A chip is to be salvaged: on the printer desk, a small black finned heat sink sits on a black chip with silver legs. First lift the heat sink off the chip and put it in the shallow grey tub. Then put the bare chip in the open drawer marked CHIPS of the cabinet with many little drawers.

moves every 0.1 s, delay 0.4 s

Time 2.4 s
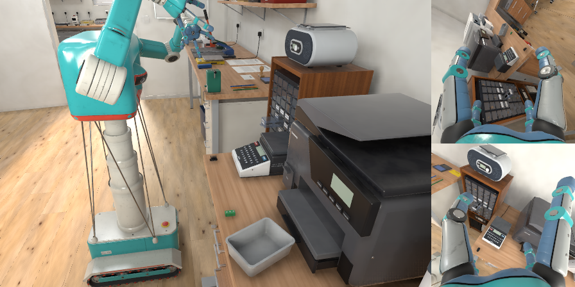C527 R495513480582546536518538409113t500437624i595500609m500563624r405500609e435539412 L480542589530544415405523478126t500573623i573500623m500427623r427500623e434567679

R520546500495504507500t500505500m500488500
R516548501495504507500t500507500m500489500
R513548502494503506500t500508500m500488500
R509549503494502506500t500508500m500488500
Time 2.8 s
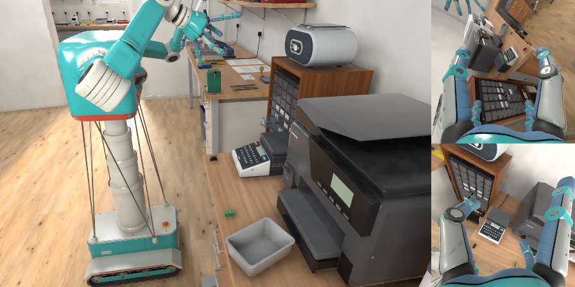C527 R506533479579556526507533406093t500445623i595500609m500551623r405500609e435542412 L480542589530544415405523478126t500573623i573500623m500427623r427500623e434567679

R507549504494501506500t500508500m500488500
R504551505494501505500t500507500m500489500
R501550506494501505500t500512500m500494500
R497550507494500505500t500512500m500495500
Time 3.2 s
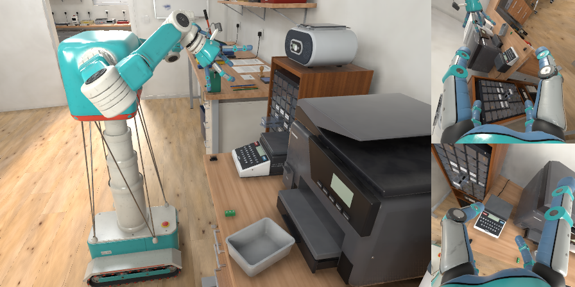C527 R512555480574565517500526403071t500454623i595500609m500538623r405500609e439547413 L480542589530544415405523478126t500573623i573500623m500427623r427500623e434567679

R494549508494499505500t500512500
R491549509494498505500t500507498m500486496
R488548510495498505500t500503500m500499500
R485548512495497504500t500502500
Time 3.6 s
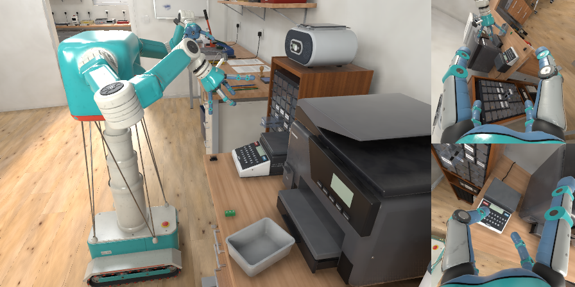C527 R513578482568572511498517401049t500466623i595500609m500528623r405500609e442556415 L480542589530544415405523478126t500573623i573500623m500427623r427500623e434567679

R482546513495497504500
R479544514495496504500
R477542515495495504500
R477536514496495503500m500501500
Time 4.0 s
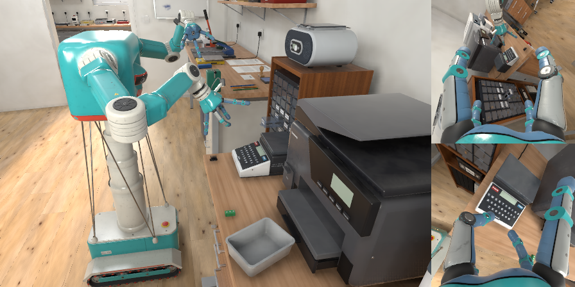C527 R509600486562578507500508400038t500473623i595500609m500523623r405500609e444568418 L480542589530544415405523478126t500573623i573500623m500427623r427500623e434567679

R479529512498496502500
R484520509499497502500
R488513507499498501500
R493507505
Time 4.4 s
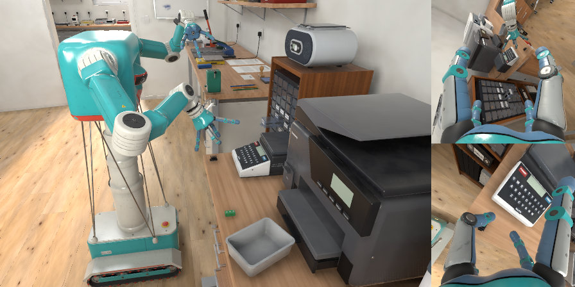C527 R499619493558582505506502400039t500474623i595500609m500526623r405500609e443579422 L480542589530544415405523478126t500573623i573500623m500427623r427500623e434567679

R496503502
R498501500
R498499500500499501500
hold
